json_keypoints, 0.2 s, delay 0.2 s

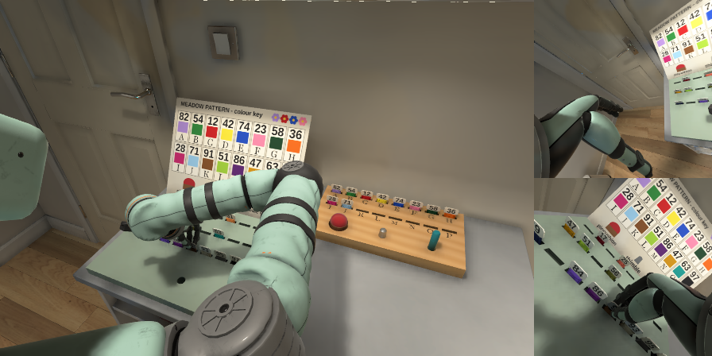R 514 -128 46, 0 0 -100, 83 -56 0, 0, tips 13 33 105, 20 44 106, 5 44 106. L 446 124 344, 0 0 -100, -98 -19 0, 81, tips 13 10 103, 18 -89 104, 3 -90 105. Base. Camera -72 -242 639, 80 -12 -59, -18 -98 -5
{"right": {"points": [513.7, -127.6, 166.3, 505.5, -122.3, 46.3, 522.0, -133.5, 46.4], "thumb": [12.6, 33.0, 105.3], "index": [20.4, 44.4, 105.6], "middle": [5.0, 44.5, 105.6]}, "left": {"points": [446.3, 123.6, 464.4, 397.0, 114.7, 344.3, 495.8, 133.5, 344.4], "thumb": [12.7, 10.3, 103.3], "index": [17.8, -89.0, 104.3], "middle": [3.4, -89.5, 105.3]}, "base": [0.0, 0.0, 0.000]}

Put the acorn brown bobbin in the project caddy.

{"right": {"points": [512.8, -127.3, 179.7, 504.8, -122.0, 59.6, 521.3, -133.3, 59.7], "thumb": [14.7, 52.9, 96.6], "index": [18.3, 35.5, 102.0], "middle": [4.3, 35.7, 99.9]}, "left": {"points": [446.6, 123.5, 464.2, 397.2, 114.7, 344.1, 496.0, 133.5, 344.3]}}
